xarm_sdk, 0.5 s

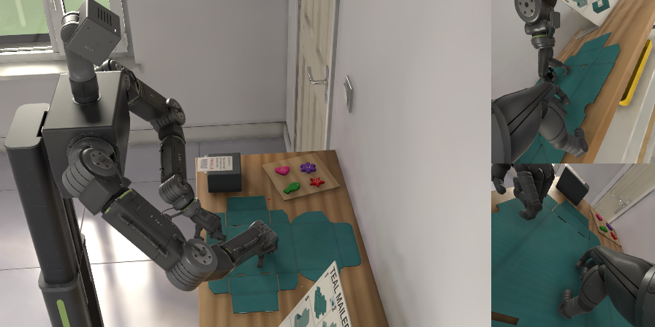R 470 -44 0, 0 -1 -100, 22 97 -1, 27, tips 14 12 90, 13 66 90, 5 37 59, -8 34 53, -18 33 48. L 325 19 9, 10 -5 -99, -89 45 -11, 30, tips 13 -10 91, 13 -69 91, 5 -36 63, -9 -34 56, -18 -33 50. Base. Camera 363 -1424 1397, 4 80 -60, 100 -6 -2
right.set_servo_cartesian([469.8, -44.0, -0.1, -179.5, 0.4, 167.1])
right.set_gripper_position(284)
right.move_thumb(13.6, 12.0, 90.0)
right.move_index(13.4, 66.4, 90.1)
right.move_middle(5.1, 36.6, 59.1)
right.move_ring(-8.3, 34.3, 52.6)
right.move_little(-18.1, 33.0, 47.7)
left.set_servo_cartesian([324.7, 18.9, 9.2, -173.8, 0.1, -116.7])
left.set_gripper_position(315)
left.move_thumb(13.0, -10.2, 90.6)
left.move_index(13.2, -68.9, 91.2)
left.move_middle(5.3, -36.5, 62.5)
left.move_ring(-8.5, -33.7, 55.8)
left.move_little(-18.2, -32.7, 50.2)
base.move(0.0, 0.0, 0.0)

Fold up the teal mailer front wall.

right.set_servo_cartesian([468.2, -43.2, -13.5, -179.9, -0.1, 167.3])
right.set_gripper_position(303)
right.move_thumb(13.4, 11.8, 90.2)
right.move_index(12.4, 68.4, 91.1)
right.move_middle(5.1, 36.6, 60.6)
right.move_ring(-8.2, 34.2, 53.7)
right.move_little(-17.7, 33.1, 49.0)
left.set_servo_cartesian([328.0, 20.0, 7.8, -174.0, 0.0, -116.9])
left.set_gripper_position(311)
left.move_thumb(12.6, -10.2, 90.0)
left.move_index(13.2, -69.2, 91.4)
left.move_middle(5.4, -36.5, 62.4)
left.move_ring(-8.5, -33.8, 55.8)
left.move_little(-18.0, -32.7, 50.5)
base.move(-0.1, 0.0, 0.0)
